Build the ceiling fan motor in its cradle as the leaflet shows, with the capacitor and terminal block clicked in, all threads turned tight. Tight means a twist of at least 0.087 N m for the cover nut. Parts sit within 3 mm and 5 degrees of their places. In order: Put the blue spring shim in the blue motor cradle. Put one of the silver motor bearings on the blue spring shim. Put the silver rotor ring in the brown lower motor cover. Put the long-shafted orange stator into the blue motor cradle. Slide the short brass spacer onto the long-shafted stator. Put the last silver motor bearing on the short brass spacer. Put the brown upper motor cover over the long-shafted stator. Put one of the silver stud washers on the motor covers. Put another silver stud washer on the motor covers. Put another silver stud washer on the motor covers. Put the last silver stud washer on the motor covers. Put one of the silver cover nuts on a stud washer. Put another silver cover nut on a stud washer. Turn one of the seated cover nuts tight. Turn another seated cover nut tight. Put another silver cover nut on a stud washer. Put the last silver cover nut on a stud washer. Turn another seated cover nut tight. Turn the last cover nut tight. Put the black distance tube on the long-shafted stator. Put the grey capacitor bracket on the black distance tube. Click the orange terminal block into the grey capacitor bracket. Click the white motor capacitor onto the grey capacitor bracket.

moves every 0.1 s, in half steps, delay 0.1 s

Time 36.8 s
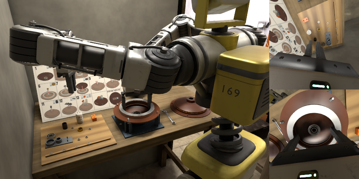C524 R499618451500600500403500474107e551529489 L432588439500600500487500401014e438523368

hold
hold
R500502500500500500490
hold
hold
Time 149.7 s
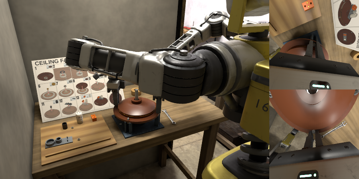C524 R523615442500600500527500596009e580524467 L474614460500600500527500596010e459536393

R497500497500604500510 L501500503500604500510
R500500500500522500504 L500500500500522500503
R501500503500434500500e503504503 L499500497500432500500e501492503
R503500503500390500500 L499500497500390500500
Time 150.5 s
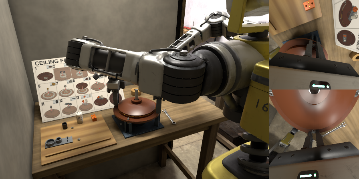C524 R523614442500600500503500600013e581526468 L474614460500600500502500600013e459536393

R499500497500568500500e495488494 L499500502500566500500
R499500496500610500500 L501500504500610500500e503502505
R499500496500618500497 L501500504500620500497
R497500495500620500497 L501500504500620500500
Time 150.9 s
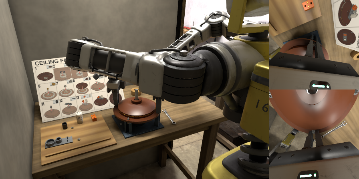C524 R523614442500600500527500596010e580524467 L474614460500600500527500596009e459537393

R497500497500604500510 L501500503500604500504
R500500500500522500503 L500500500500522500500
R501500503500434500500 L499500497500432500500
R503500503500390500500e506510506 L499500497500390500500e500490500
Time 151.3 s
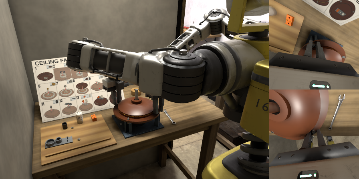C524 R522614441500600500576500564018e579523466 L475614460500600500576500565013e460537393

R503500505500380500500 L499500497500382500500
R501500504500380500500 L499500496500380500500
R499500504500396500494 L499500496500396500494
R500500500500478500500 L500500500500478500500
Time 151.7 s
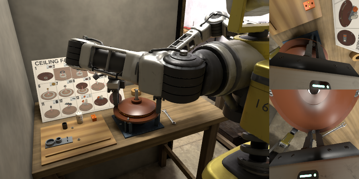C524 R523615442500600500493500600011e581526468 L474614459500600500492500600010e459536393

R501500498500568500500 L499500502500566500500
R499500496500610500500 L501500504500610500500
R499500496500618500497e492484491 L501500504500620500497
R497500497500620500500 L503500503500620500500e503502505
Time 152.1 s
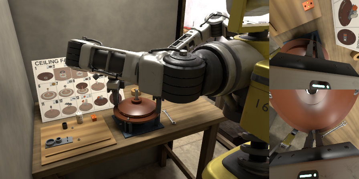C524 R522615442500600500527500596010e580525467 L474614460500600500527500596009e459537393

R497500497500604500510 L503500503500604500504
R500500500500522500503 L500500500500522500500
R502500501500432500500 L499500497500434500500
R503500503500390500500 L497500497500390500500
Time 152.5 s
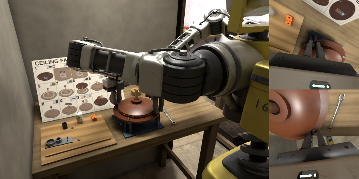C524 R522615441500600500577500564013e579523466 L475614460500600500576500565013e460537394

R503500505502382501500 L499500497500380500500e501488498
R501500504500380500500 L499500496500380500500
R499500504500396500494e503506503 L501498496500398500494
R499500502500478500500 L501500498500478500500
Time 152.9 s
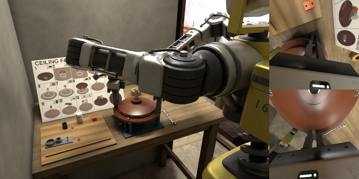C524 R523615442500600500503500600013e581526468 L474614460500600500502500600013e460536393

R499500497500566500500 L499500502500566500500
R499500496500610500500 L499500504500610500500
R499500496500620500497 L501500504500618500500
R497500497500620500500 L501500504500620500497
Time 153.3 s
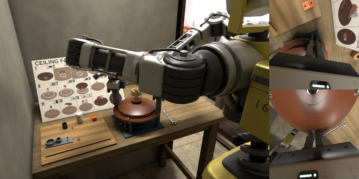C524 R522615441500600500527500596009e580525467 L475614460500600500527500596009e459536393

R497500497500612500500 L501500503500612500500
R498500499500570500500 L501500503502570501500
R500500500500526500500 L499500502502526501500
L500500500500504500500
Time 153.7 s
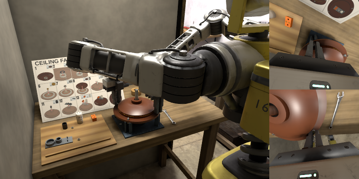C524 R522615441500600500585500553009e579523466 L475614460500600500585500553009e460538393

hold
R500500500500492500504 L500500500500490500504
R501500503500450500500e500500500 L498500499500450500500
R503500503500406500500 L499500497500408500500
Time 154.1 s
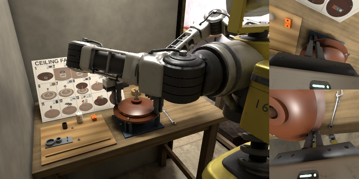C524 R522615441500600500585500553013e579523466 L475614460500600500584500554013e460538393

R503498503500386500500 L497500497500386500500e501490498
R501500503500382500500 L497500495500382500500
R501500504500380500500 L499500496500382500500
R501500504500396500494 L499500496500396500494
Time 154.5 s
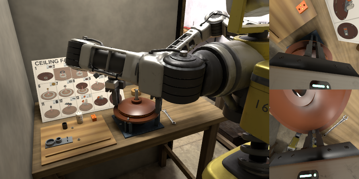C524 R522615442500600500514500599013e581526468 L474614460500600500514500599013e459536393

R499500502500478500500 L500500500500478500500
R499500497500568500500 L501500503500566500500
R499500496500612500500e490482491 L501500504500610500500
R497500495500618500497 L503500505500620500497
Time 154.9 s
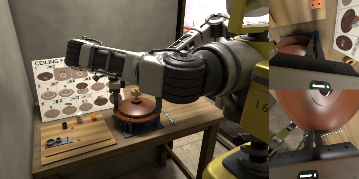C524 R523614442501600500517500599009e580525467 L474614460500600500516500599009e459537393

R497500497500618500500 L503500505500620500500
R497500497502604501504 L503500503500602500504e503500505
R500500500502522501500 L502500501500522500500
R501500503500434500500 L499500497500434500500
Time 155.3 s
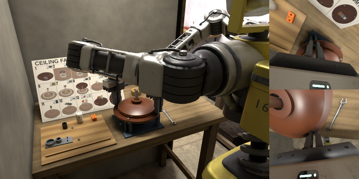C524 R522614441500600500578500562011e579522466 L475614460500600500578500563013e460537393

R503500503500390500500 L497500497500390500500
R501500504500382500500 L497500497500382500500
R501500503500380500500e506510506 L499500496500380500500e501490498
R501500504500396500494 L499500496500396500494
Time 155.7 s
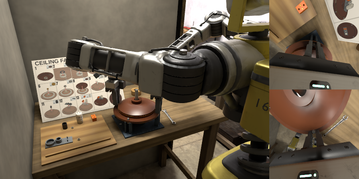C524 R522614442500600500525500597013e580525467 L474614460500600500524500597013e459537393

R500500500500478500500 L500500500500478500500
R501500498500566500500 L499500502500566500500
R499500496500610500500 L501500504500610500500
R499500496500620500500 L501500504500620500497
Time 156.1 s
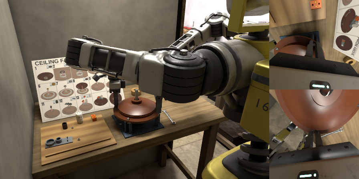C524 R522614442500600500516500599009e580525467 L474614460500600500516500599009e459536393

R497500497500620500497 L503500503500620500500
R497500497500602500504e489484488 L503500503500602500504
R500500500500522500500e492488491 L500500500500522500500e501496503
R501500503500434500500 L499500497500434500500
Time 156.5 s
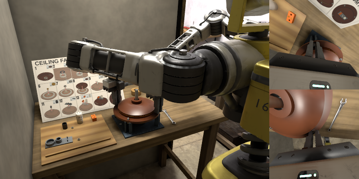C524 R522614441500600500578500563009e579523466 L475614460500600500578500563013e460538393

R503500503500390500500 L499498497500390500500
R503502503500382500500 L499500497500382500500
R501500504500380500500 L497500495500380500500
R499500504500396500494 L499500496500396500494
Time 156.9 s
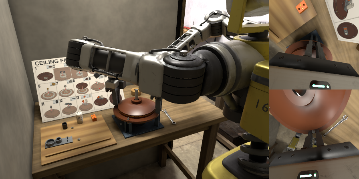C524 R523614442500600500525500597013e580524467 L475614460500600500524500597013e459536393

R499500502500478500500 L500500500500478500500
R501500498500566500500 L499500502500566500500e503498505
R499500496500610500500 L501500504500610500500
R499500496500620500497 L501500504500620500497
